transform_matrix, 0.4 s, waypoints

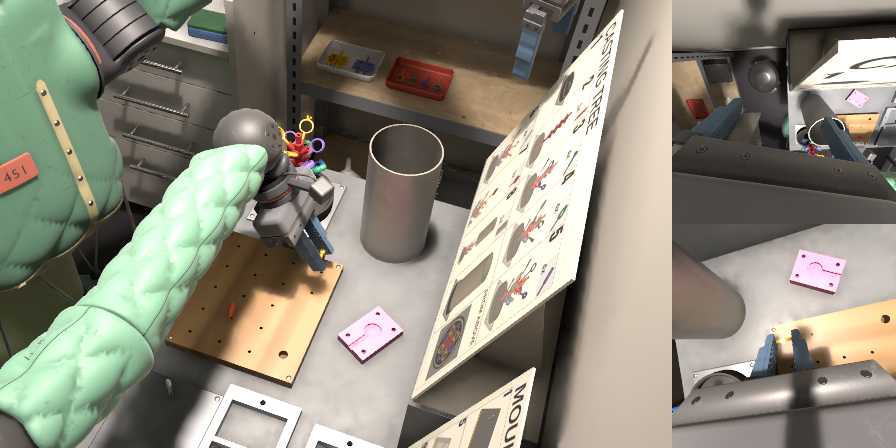R 578 138 53, 48 13 -87, 27 -96 0, 22. L 722 415 321, 0 0 -100, 0 -100 0, 110. Camera 950 -413 899, -35 55 -76, 81 58 5
right matrix: 0.833 0.269 0.484 0.578 0.234 -0.963 0.133 0.138 0.502 0.002 -0.865 0.053; gripper: 0.022
left matrix: 1.000 0.000 -0.002 0.722 0.000 -1.000 -0.002 0.415 -0.002 0.002 -1.000 0.321; gripper: 0.110

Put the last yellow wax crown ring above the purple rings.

right matrix: 0.956 0.271 0.108 0.554 0.269 -0.963 0.033 0.194 0.113 -0.003 -0.994 0.124; gripper: 0.021
left matrix: 1.000 0.000 -0.001 0.721 0.000 -1.000 -0.002 0.416 -0.001 0.002 -1.000 0.321
